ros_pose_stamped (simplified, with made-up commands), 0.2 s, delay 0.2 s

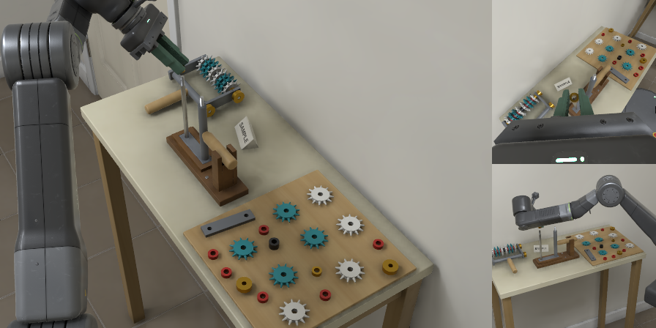R 673 291 226, 28 -65 -71, -91 -40 0, 17. Camera -207 -527 1102, 58 43 -70, 59 -80 0
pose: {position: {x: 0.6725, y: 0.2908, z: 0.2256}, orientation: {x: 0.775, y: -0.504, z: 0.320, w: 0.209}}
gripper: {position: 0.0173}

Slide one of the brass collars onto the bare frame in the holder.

pose: {position: {x: 0.6728, y: 0.2908, z: 0.2161}, orientation: {x: 0.775, y: -0.503, z: 0.319, w: 0.210}}
gripper: {position: 0.0000}
